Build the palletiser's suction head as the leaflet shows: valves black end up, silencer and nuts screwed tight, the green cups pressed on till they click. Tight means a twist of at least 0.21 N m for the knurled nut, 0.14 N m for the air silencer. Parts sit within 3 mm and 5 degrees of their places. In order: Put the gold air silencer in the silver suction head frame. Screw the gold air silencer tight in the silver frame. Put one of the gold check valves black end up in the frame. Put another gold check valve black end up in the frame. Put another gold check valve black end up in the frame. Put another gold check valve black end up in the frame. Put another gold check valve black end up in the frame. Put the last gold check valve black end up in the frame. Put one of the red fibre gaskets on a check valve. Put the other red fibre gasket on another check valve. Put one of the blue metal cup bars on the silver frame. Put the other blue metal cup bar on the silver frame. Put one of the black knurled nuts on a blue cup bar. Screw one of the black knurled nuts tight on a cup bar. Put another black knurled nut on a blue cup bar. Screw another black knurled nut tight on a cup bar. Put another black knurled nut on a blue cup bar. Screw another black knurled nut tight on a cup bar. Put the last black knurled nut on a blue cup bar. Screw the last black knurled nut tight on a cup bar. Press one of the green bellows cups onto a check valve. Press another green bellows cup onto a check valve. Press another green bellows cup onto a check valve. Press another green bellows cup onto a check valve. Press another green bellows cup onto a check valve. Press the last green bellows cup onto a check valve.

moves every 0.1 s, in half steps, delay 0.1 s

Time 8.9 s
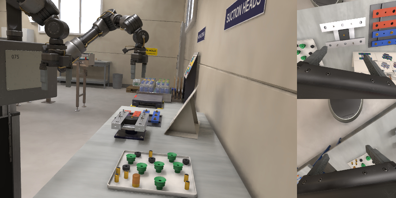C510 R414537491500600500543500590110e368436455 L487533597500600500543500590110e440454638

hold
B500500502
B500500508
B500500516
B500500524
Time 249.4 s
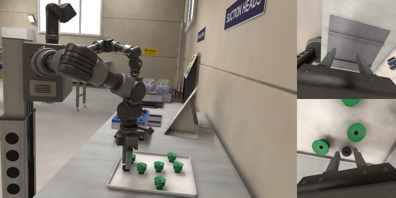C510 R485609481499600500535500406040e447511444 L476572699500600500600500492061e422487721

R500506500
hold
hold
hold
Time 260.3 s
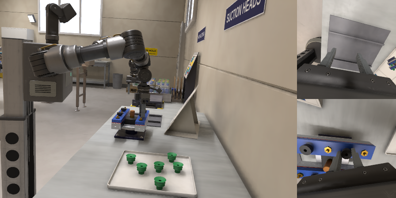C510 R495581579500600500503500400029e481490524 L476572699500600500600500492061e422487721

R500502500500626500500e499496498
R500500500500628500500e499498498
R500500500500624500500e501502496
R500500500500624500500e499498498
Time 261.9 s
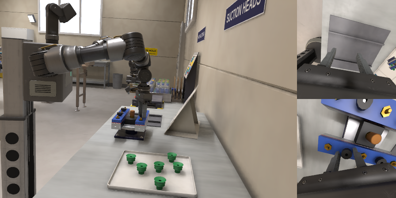C510 R496581579500600500458500591038e482493523 L476572700500600500600500492061e422487721

hold
R497500499
hold
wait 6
R499500498500450500500e496484506
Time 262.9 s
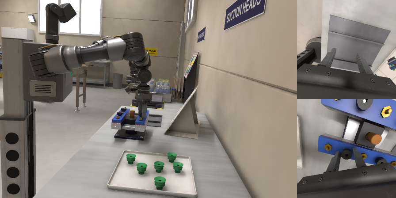C510 R495581579500600500458500591038e482493522 L476572700500600500600500492061e422487721

R500500500500400500500
R500500500500376500500
R500500500500374500500e492476507
R499500498500374500500
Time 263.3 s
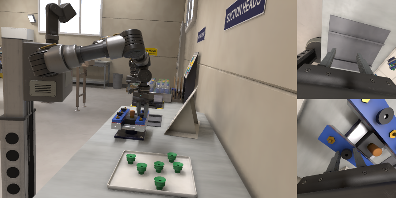C510 R495582579500600500410500545038e481488524 L476572700500600500600500492061e422487721

R500498500500376500500
R500498500500374500500e491474512
R500500500500374500500
R499500498500376500500e489472512
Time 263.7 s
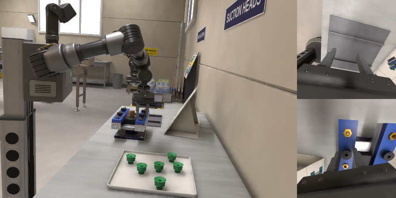C510 R496581579499600500410499457038e479483526 L476572700500600500600500492061e422486721

R499500498500376500500
R500498500502376499500
R500500500502376499500e495492504
R500500500500374500500
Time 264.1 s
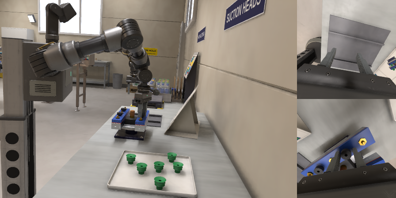C510 R495581579500600500476500403038e477479528 L476572700500600500600500492061e422487721

R500500500500374500500e500500500
R500498500499374498500
R499500498500374500500e502504495
R500500500500376500500
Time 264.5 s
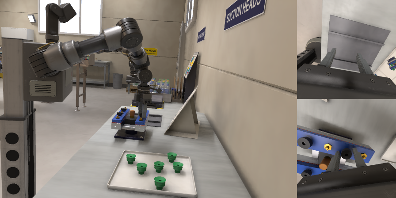C510 R495582579500600499562499421038e477478529 L476572700500600500600500492061e422487721

R502500499500376500500e502504495
R500498500500374500500
R500500500500374500500e501502496
R500500500500374500500
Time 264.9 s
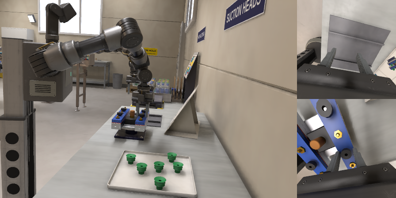C510 R496581579500600500600500499038e477478529 L476572699500600500600500492061e422487721

R499500498500380500500e502504495
R500498500500408500500
R500500500500440500462
R500500500500472500500
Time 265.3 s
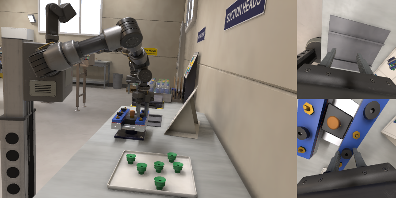C510 R496582579500600500574500567038e477478529 L476572699500600500600500492061e422487721

hold
hold
R498500501500508500500
R498500501500550500500
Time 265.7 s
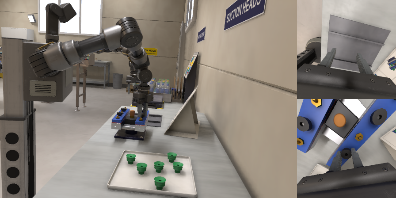C510 R496581579500600500569500572028e477478529 L476572700500600500600500492061e422487721

R498500501500596500500
R498500501500620500500
R500500500500626500500
R500500500502626499500
